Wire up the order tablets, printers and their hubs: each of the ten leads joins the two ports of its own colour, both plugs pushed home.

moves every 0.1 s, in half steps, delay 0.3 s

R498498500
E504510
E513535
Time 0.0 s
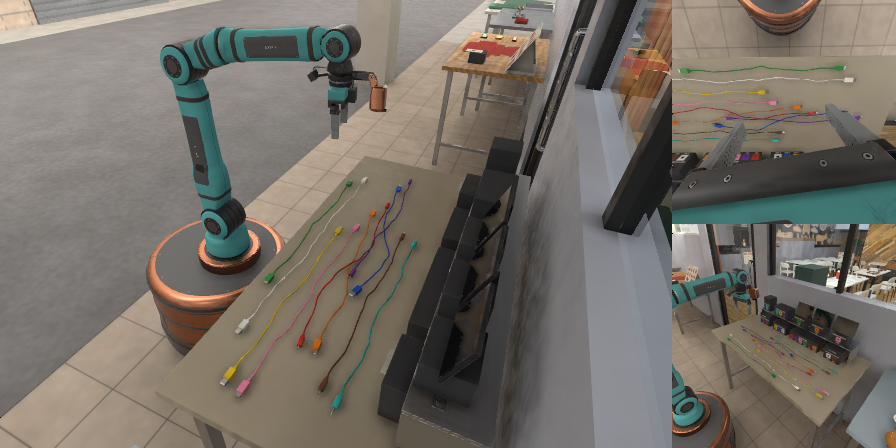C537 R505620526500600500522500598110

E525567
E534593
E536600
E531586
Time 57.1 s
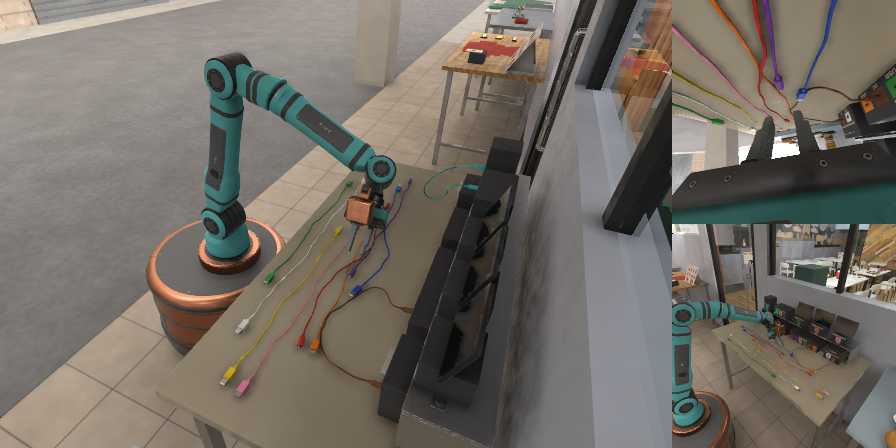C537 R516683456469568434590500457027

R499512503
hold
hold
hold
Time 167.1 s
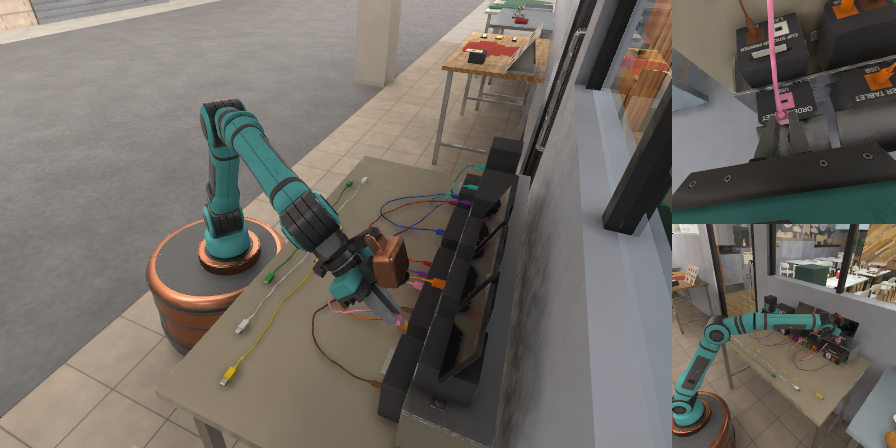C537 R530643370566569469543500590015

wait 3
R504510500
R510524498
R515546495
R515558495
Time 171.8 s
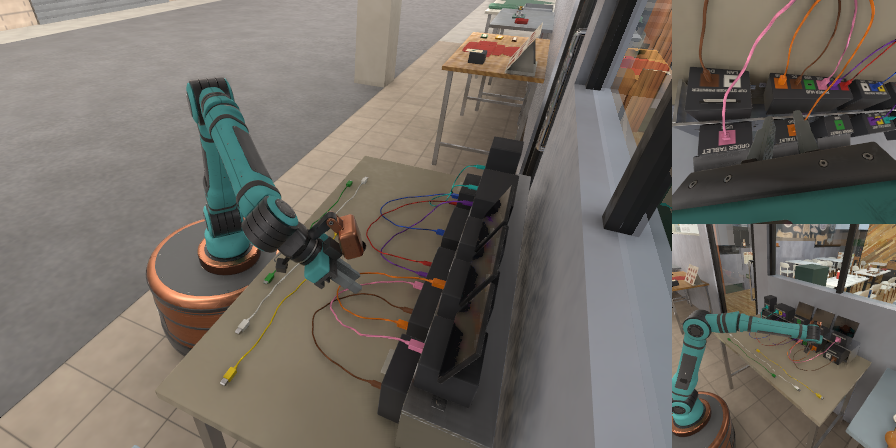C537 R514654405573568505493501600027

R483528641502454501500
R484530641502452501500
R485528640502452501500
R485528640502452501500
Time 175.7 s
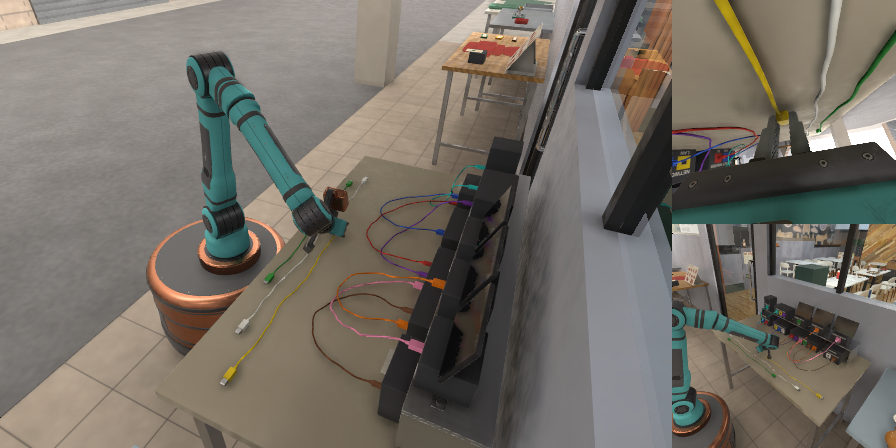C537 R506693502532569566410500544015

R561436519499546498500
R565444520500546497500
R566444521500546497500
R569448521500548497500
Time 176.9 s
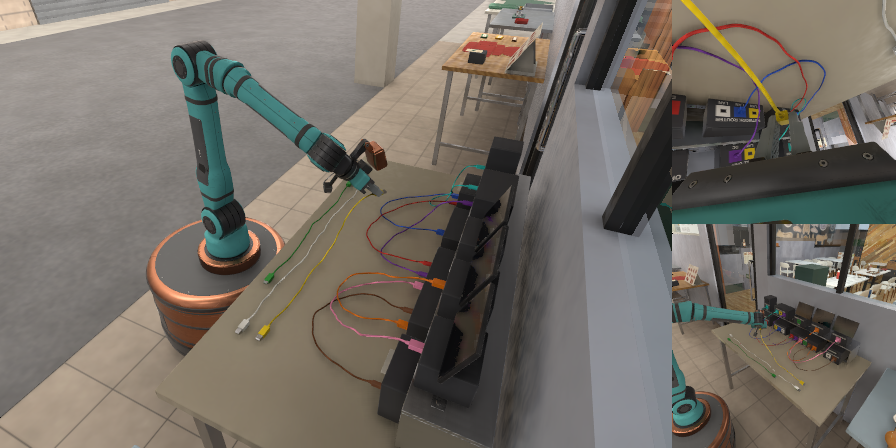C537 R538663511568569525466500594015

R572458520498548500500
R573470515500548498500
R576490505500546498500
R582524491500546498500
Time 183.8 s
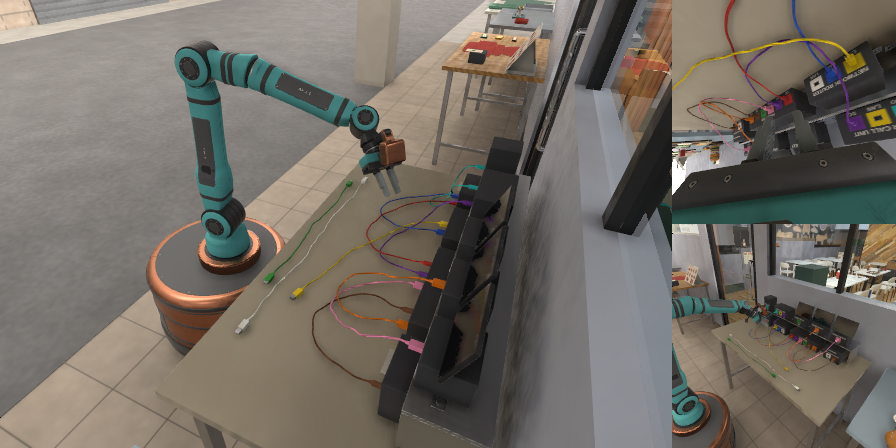C537 R544659498534567435589500546027

R416506418500548500500
R418508419502548500500
R417506420502548502500
R417508421500548502500
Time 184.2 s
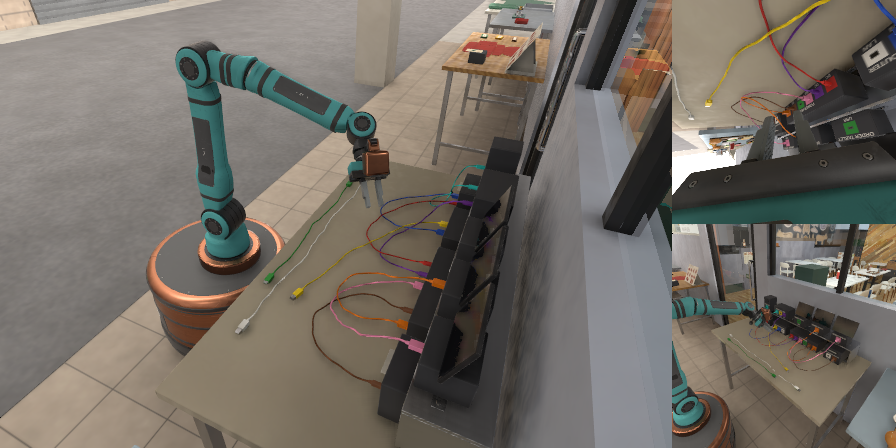C537 R527660481511567427599500515027

R417508419500548502500
R417508418500548500500
R416506420500548500500
R415506421501548502500
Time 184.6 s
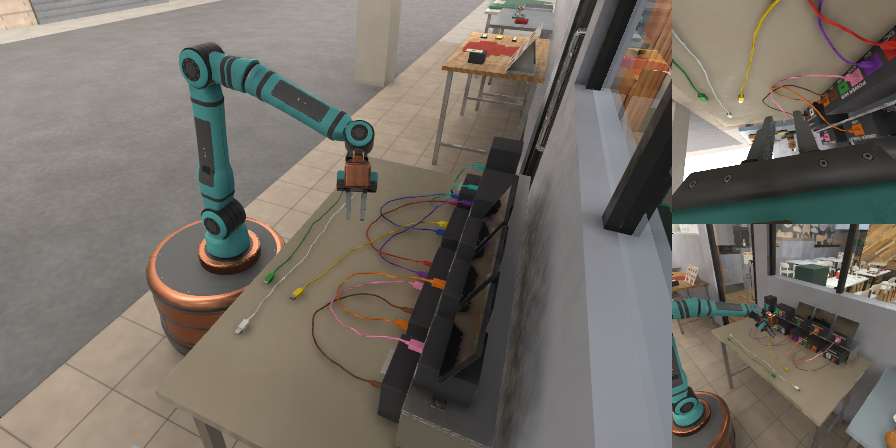C537 R512662467490568427599500486027

R419506422501546502500
R422508422501546502500
R430506433500540500500
R445504447500532500500
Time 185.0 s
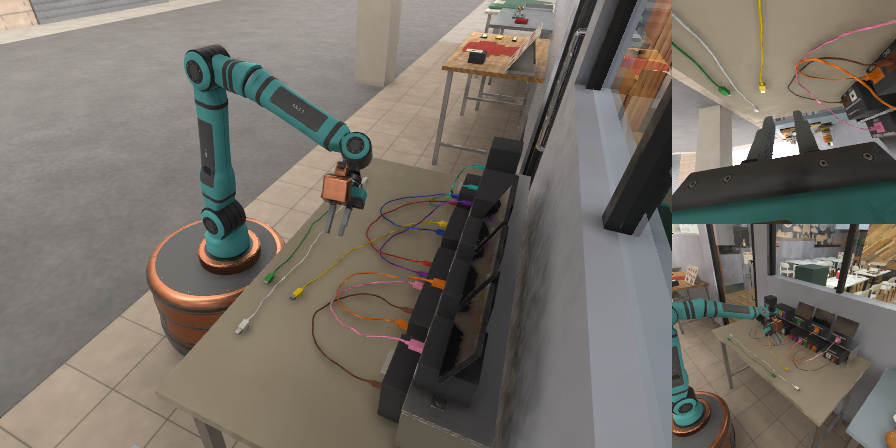C537 R500663454472568432592500461027

R464502466500520500500
hold
hold
R497498503
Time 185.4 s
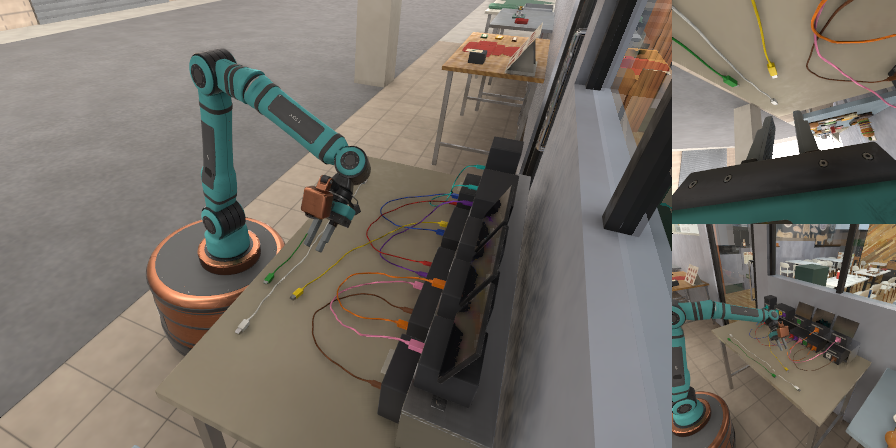C537 R487664442456568442579500439027

hold
hold
R498498501
hold
hold
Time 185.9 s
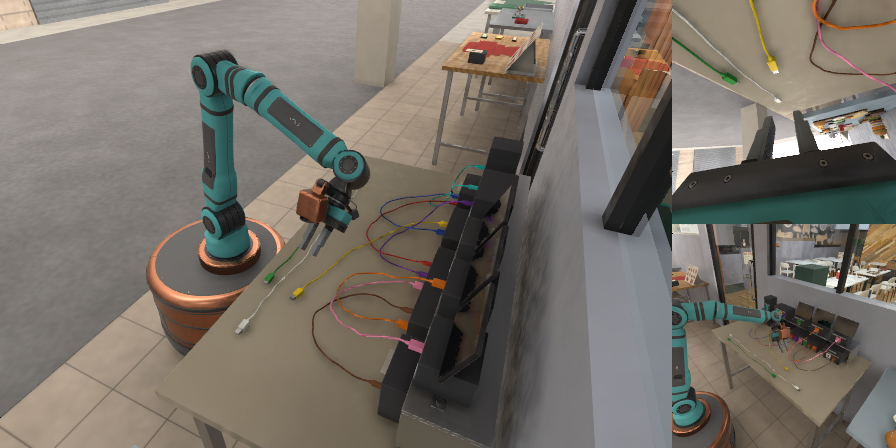C537 R485664440453568444577500436027

R492516496
R485540492500498500500
R476572484500494500500
R469592479498492501500
R470608478498492501500
R474608483500494500500
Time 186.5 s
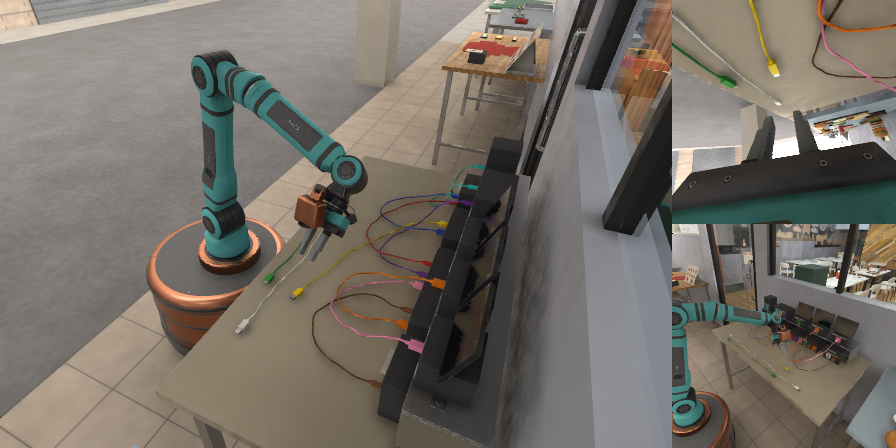C537 R483671438454568443578500437027

R481590489
R489564496
R496534501
hold
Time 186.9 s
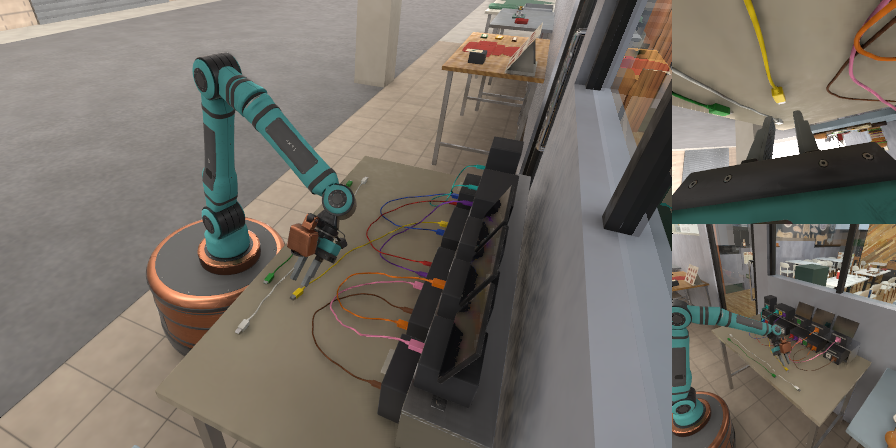C537 R478690434456568441580500440027

hold
hold
R498496501500500500473
hold
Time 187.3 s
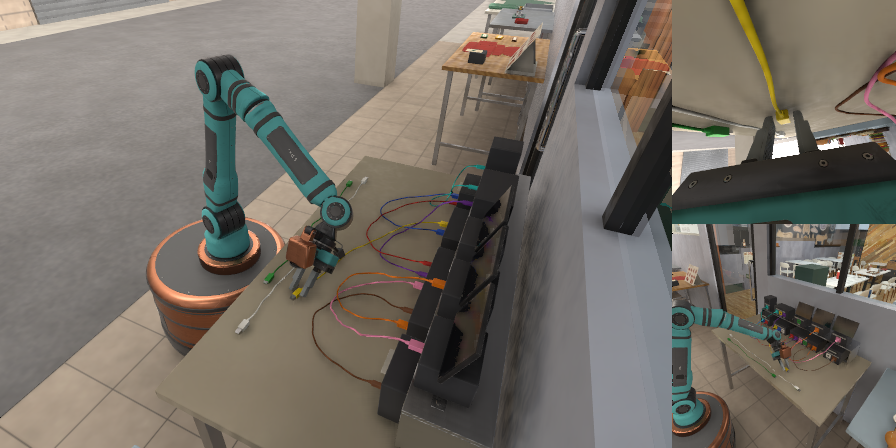C537 R478695434456568441580500440027

hold
hold
R500494503
R501476504500498500500
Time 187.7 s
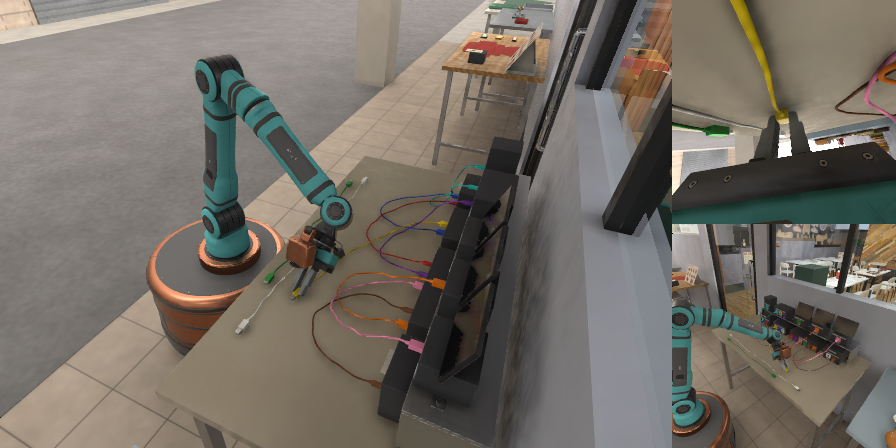C537 R478695434456568441580500440015

R505454506500494500500
R521428519500484500500
R542412534500474500500
R561410550500464500500
R572418559499458498500
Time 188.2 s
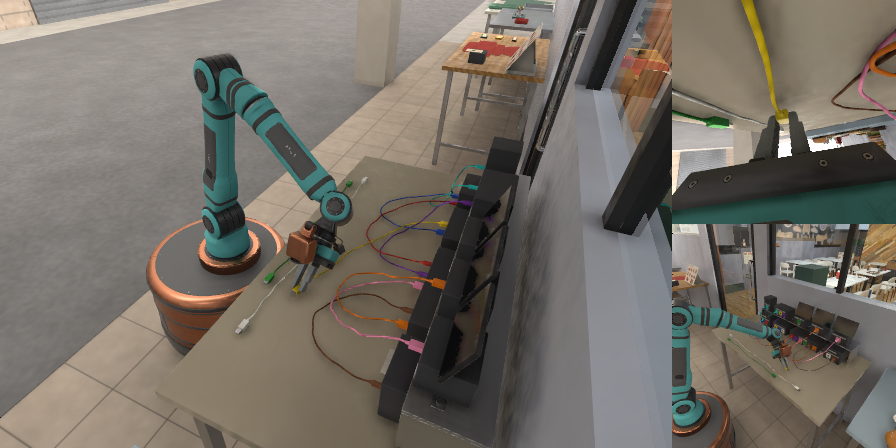C537 R479688435458568440582501443015

R579428562499454498500
R582436563499454498500
R585444566500454500500
R588448570500454500500
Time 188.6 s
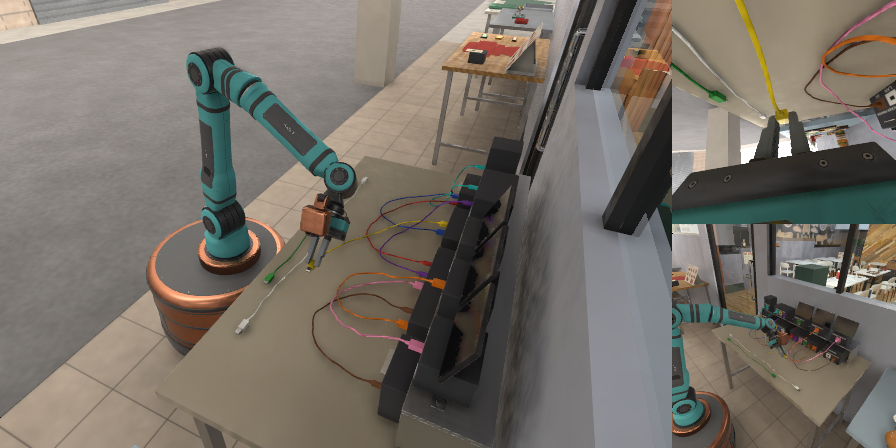C537 R491674444474568431593501465015

R590454572500454500500
R592456573502454498500
R592460573502454498500
R593462573502454498500
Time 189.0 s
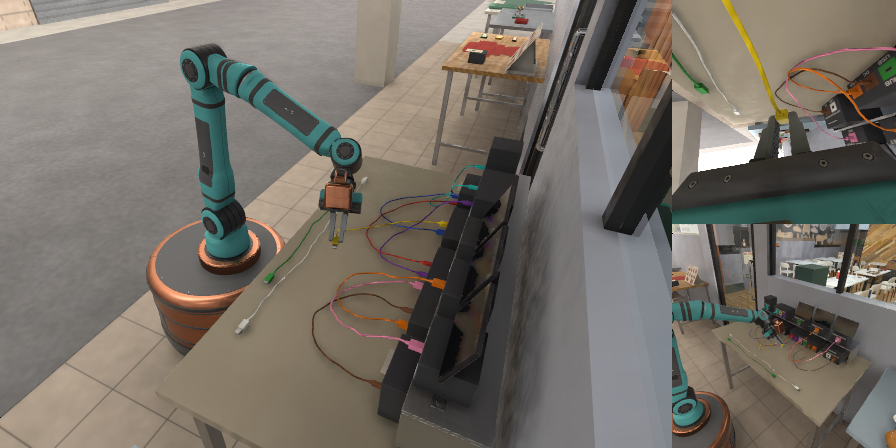C537 R505665455491568427599501489015

R594462574500454498500
R593460575500454498500
R593460574500454498500
R594460574500454500500
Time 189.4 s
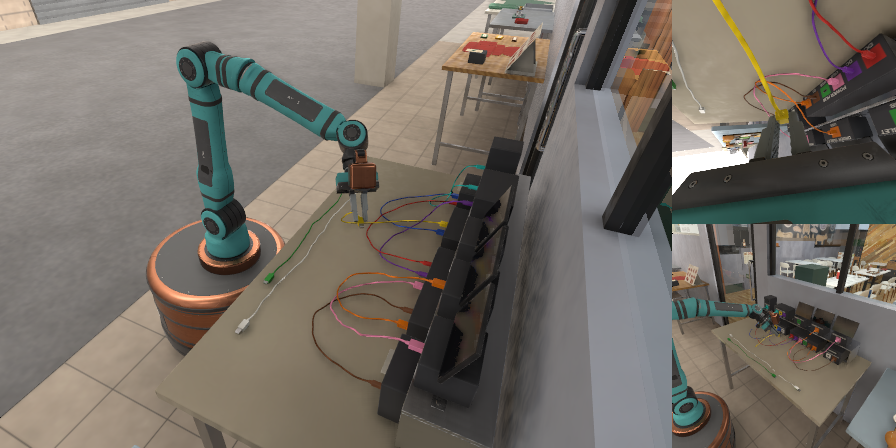C537 R524658469514568428598501520015

R593462573500454500500
R595462572501454498500
R596464571501454498500
R597466567501454498500
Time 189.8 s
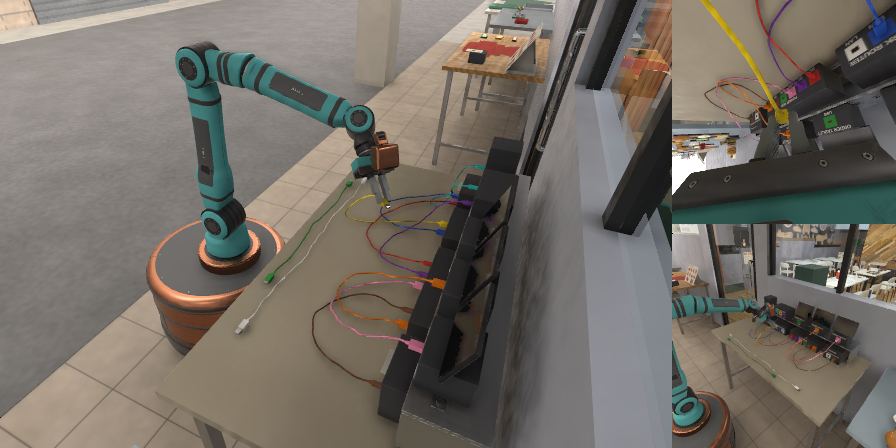C537 R539651481531568433590501543015

R601474562501454498500
R605478556501454498500
R611486548501454499500
R614492542501456499500
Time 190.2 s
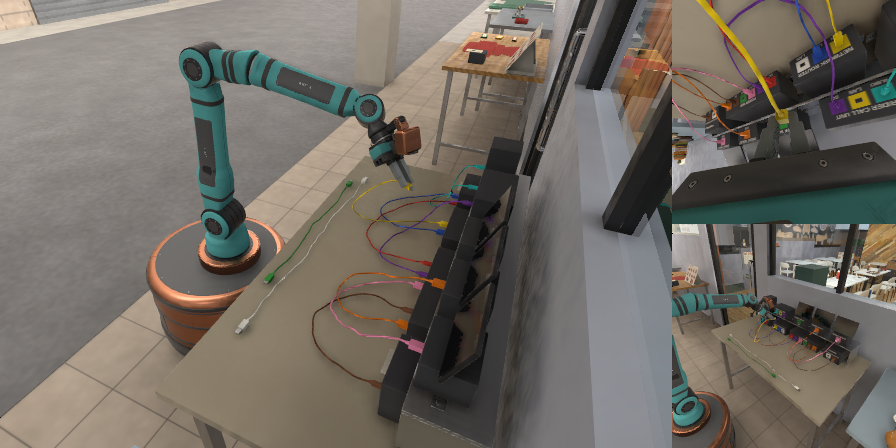C537 R558645494550568446572501569015

R618498527502460499500
R616500513502466499500
R596500496502478499500
R569500488
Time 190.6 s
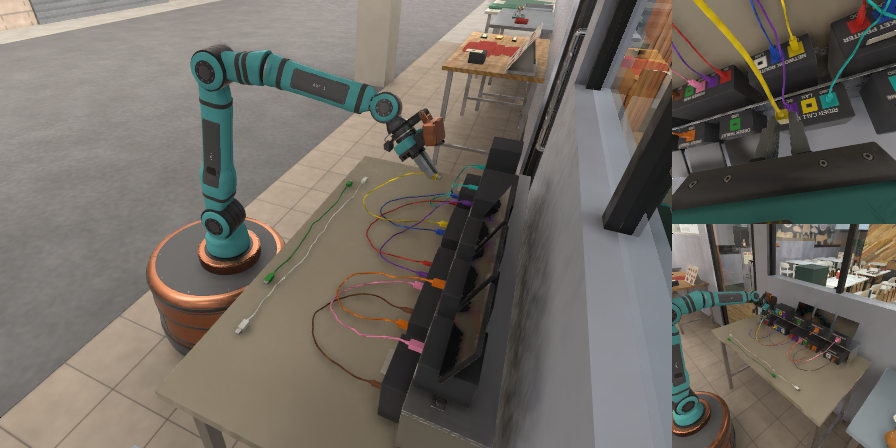C537 R576643502561568460554501584015

R534498488
R513496494
hold
hold
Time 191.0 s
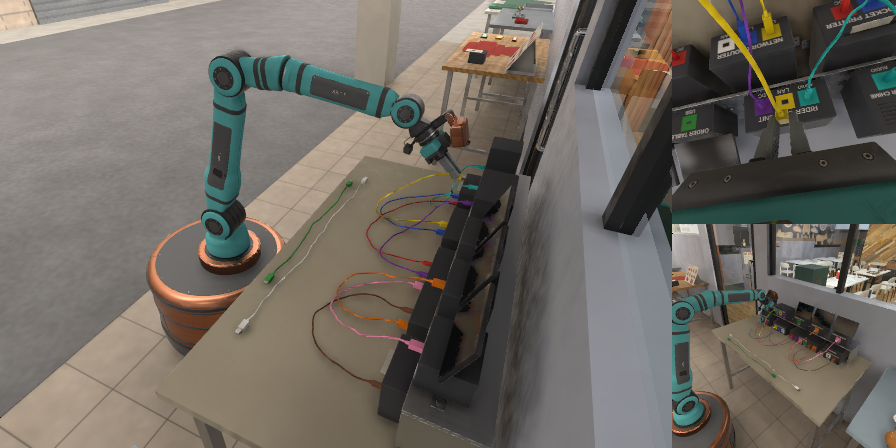C537 R592643501565569469543500590015

hold
hold
hold
hold
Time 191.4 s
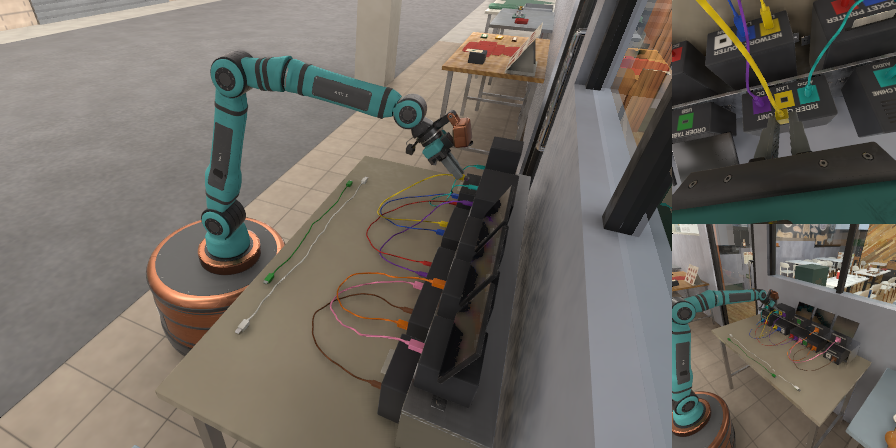C537 R593643501566569469543500590015

R506510499499498498500
R512524497498496496500
R515546495
R515558493
R513554494
R513540494
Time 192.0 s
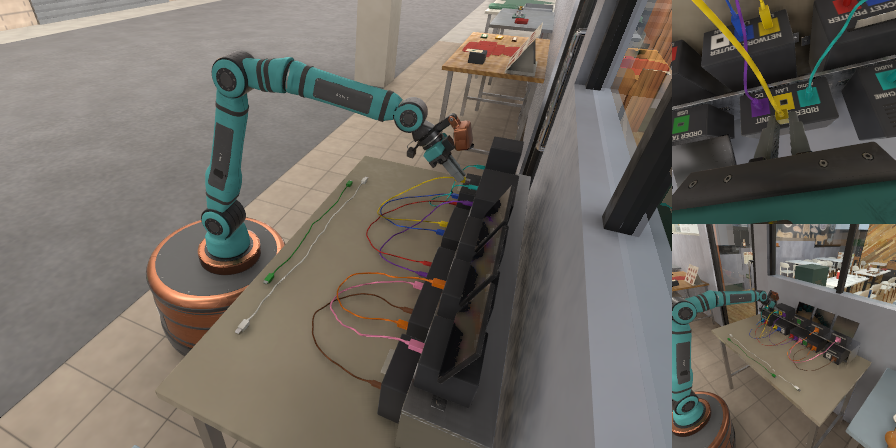C537 R594646500567568469542500591015

R513522494
R515510493
R518502492
R522498490
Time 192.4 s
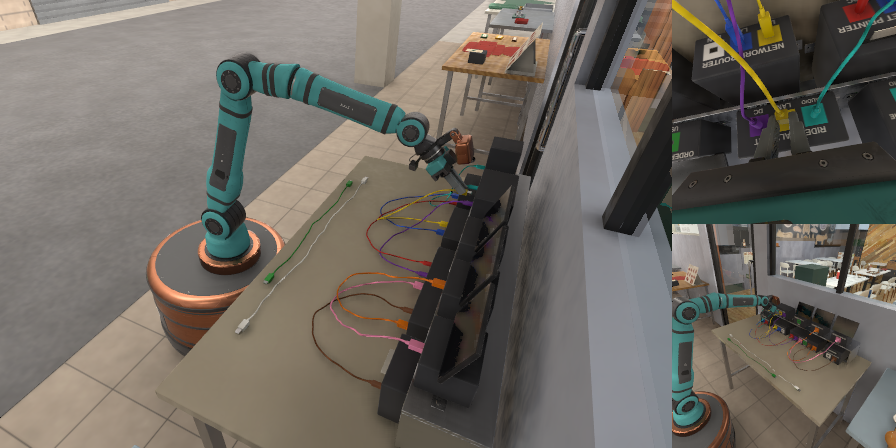C537 R597655499567567469541500591015

R524496489
R525496488499500498500
R524498489
R522498490
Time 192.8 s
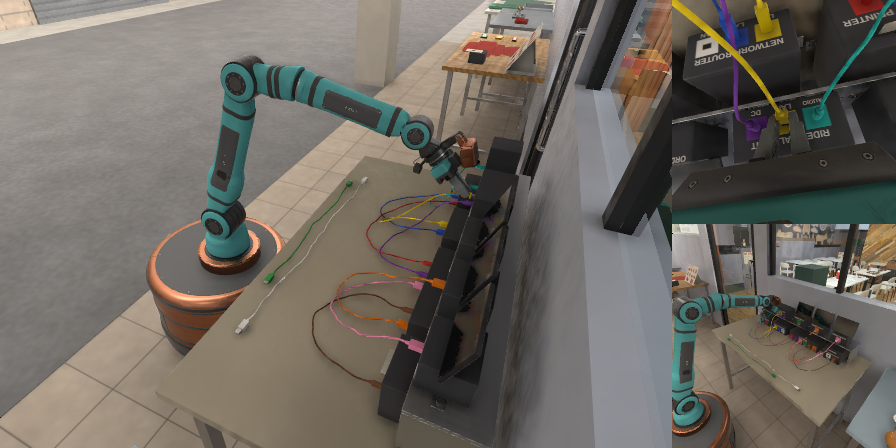C537 R601656497567568469541500591015

hold
hold
R505500498
R498500501
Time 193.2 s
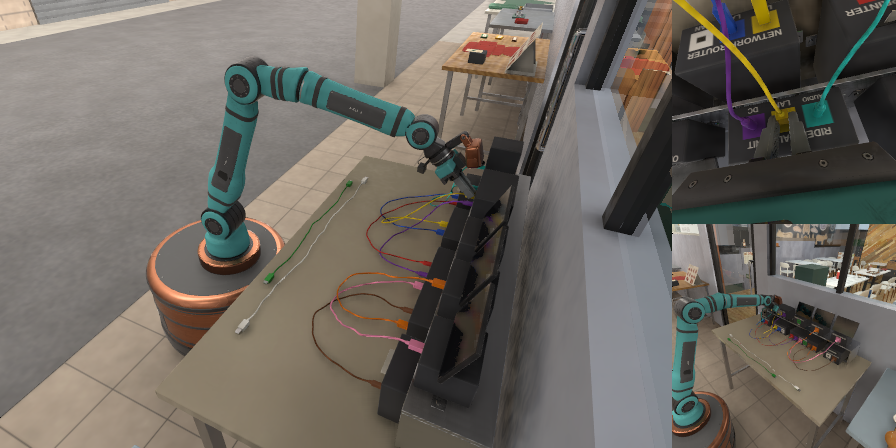C537 R603656496566569470542500591015

R496500502
hold
hold
hold
